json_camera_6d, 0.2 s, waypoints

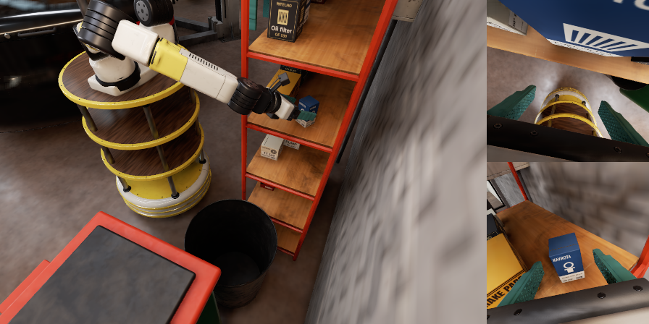R 190 -175 872, 72 -2 69, 55 63 -55, 87. L 57 -492 918, 0 66 75, -42 68 -60, 110. Camera 1508, 0 -66 -75
{"right": {"position": [0.190, -0.175, 0.872], "rotation": [0.425, -0.778, -0.464, 0.545, 0.629, -0.555], "gripper": 0.087}, "left": {"position": [0.057, -0.492, 0.918], "rotation": [0.907, 0.318, -0.275, -0.421, 0.679, -0.602], "gripper": 0.110}}

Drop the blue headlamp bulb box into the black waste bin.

{"right": {"position": [0.208, -0.178, 0.892], "rotation": [0.421, -0.782, -0.459, 0.560, 0.622, -0.547], "gripper": 0.082}, "left": {"position": [0.057, -0.492, 0.918], "rotation": [0.907, 0.317, -0.276, -0.421, 0.678, -0.602], "gripper": 0.110}}
